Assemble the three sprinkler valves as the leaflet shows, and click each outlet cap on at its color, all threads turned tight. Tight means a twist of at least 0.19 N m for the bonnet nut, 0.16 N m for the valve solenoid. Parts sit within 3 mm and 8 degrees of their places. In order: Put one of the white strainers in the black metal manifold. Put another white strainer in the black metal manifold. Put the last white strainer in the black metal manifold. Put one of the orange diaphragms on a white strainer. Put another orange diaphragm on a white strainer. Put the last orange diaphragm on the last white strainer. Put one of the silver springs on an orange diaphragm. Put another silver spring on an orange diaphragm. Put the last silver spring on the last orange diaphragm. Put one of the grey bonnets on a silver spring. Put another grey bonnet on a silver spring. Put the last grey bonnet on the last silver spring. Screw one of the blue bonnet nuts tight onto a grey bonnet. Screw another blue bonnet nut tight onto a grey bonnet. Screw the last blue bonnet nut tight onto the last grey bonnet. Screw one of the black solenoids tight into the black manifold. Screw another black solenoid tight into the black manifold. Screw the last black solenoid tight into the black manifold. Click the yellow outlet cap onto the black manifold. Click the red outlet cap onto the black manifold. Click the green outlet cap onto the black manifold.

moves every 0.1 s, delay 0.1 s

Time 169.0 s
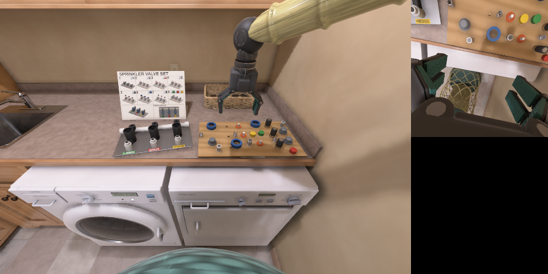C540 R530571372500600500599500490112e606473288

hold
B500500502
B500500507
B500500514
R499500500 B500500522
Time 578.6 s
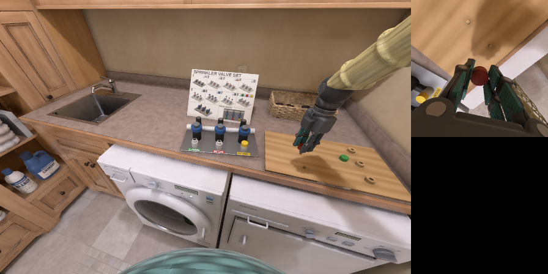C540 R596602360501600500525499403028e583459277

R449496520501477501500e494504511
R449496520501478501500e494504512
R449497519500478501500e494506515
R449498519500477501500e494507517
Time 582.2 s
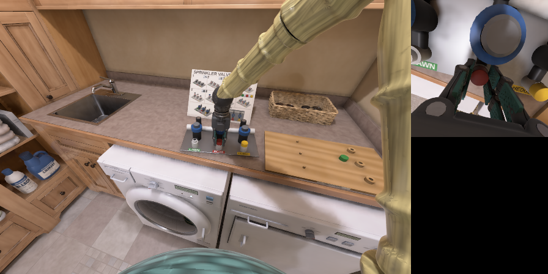C540 R518623391500600500599500488028e560481317

R499498500
R499497500
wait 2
R500497500500500500511
hold
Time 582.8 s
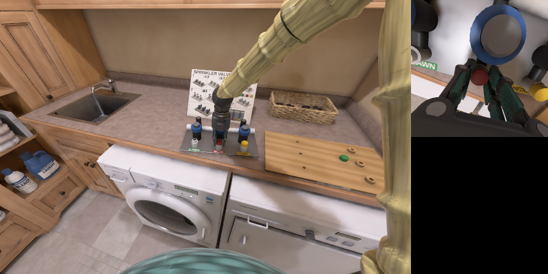C540 R518623390500600500599500488028e560481316

hold
hold
R500497499
R499489499
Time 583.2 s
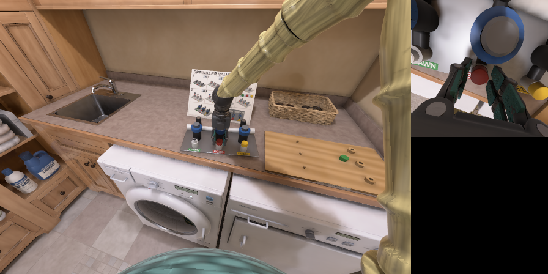C540 R518622391500600500599500488040e561480316

R499479499
R500470500e511489486
R500467500
R501468500
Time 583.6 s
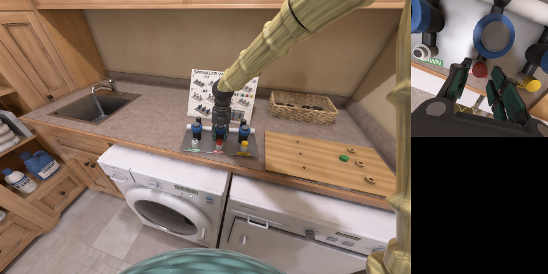C540 R518614390500600500599500488040e563477312

R507473499500500500505
R517478498
R532485496500501500500
R546491494500503500500
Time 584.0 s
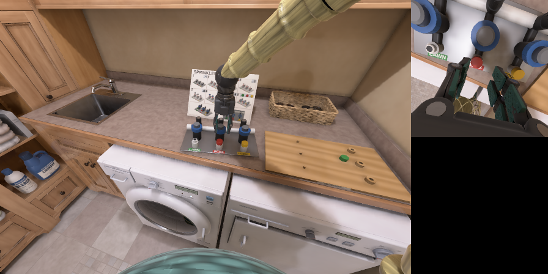C540 R523601390500600500599500488045e570471303

R552496492e536496485
R554499492500502500500
R555501492500503500500
R554502492499503500500
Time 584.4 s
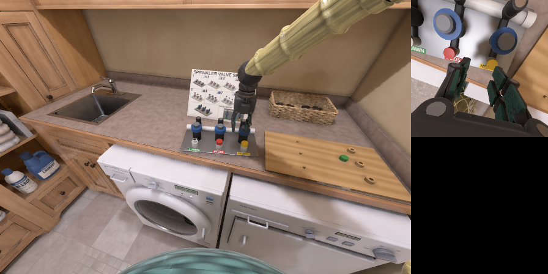C540 R546599386500600501599501484045e585470296

R554503492499502499500
R555503492500502499500e531502486
R555503492500503499500e533503485
R555504492500503499500e531505485
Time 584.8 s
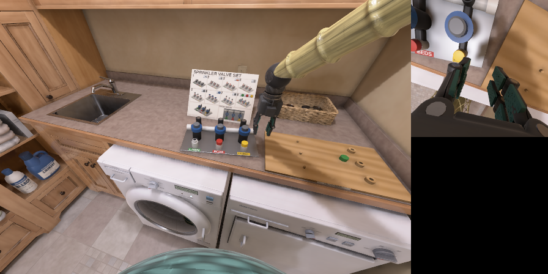C540 R570601383499600500598501480045e600471290

R554505492500503499500
R553506493500503499500
R553506493
R554507492500502499500e529509487
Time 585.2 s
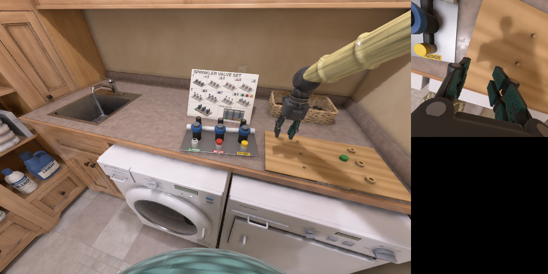C540 R590603380500600500597500476045e609473285

R554507492500503500500
R554507492500503500500
R554508493500503499500
R553509493500503499500e524512490
